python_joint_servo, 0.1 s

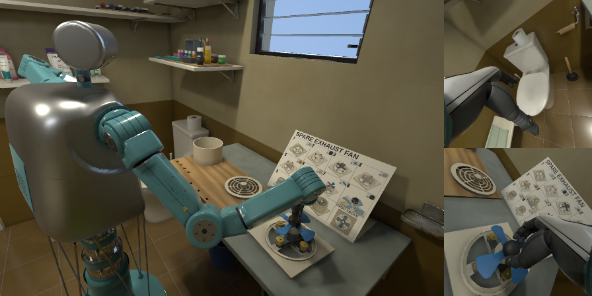R joints 17 42 37 83 55 -92 -43, 419 -579 113, -1 0 -100, 97 24 -1, 42, tips 15 18 125, 24 74 125, 7 74 126. L joints 27 109 -46 135 43 -49 86, 365 446 157, 0 0 -100, -91 -42 0, 96, tips 15 12 123, 21 -106 124, 4 -106 125. Torso joints 328. Base. Camera -194 -767 627, 69 59 -42, 66 -75 4
right.servo_j([0.302, 0.735, 0.647, 1.455, 0.953, -1.604, -0.749])
right.gripper.move(0.042)
right.move_thumb(0.015, 0.018, 0.125)
right.move_index(0.024, 0.074, 0.125)
right.move_middle(0.007, 0.074, 0.126)
left.servo_j([0.477, 1.908, -0.798, 2.358, 0.752, -0.859, 1.503])
left.gripper.move(0.096)
left.move_thumb(0.015, 0.012, 0.123)
left.move_index(0.021, -0.106, 0.124)
left.move_middle(0.004, -0.106, 0.125)
torso.move(0.328)
base.move(0.000, 0.000, 0.000)

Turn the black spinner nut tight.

right.servo_j([0.430, 0.832, 0.533, 1.199, 1.120, -1.709, -1.146])
right.gripper.move(0.032)
right.move_thumb(0.016, 0.026, 0.124)
right.move_index(0.024, 0.070, 0.125)
right.move_middle(0.006, 0.070, 0.125)
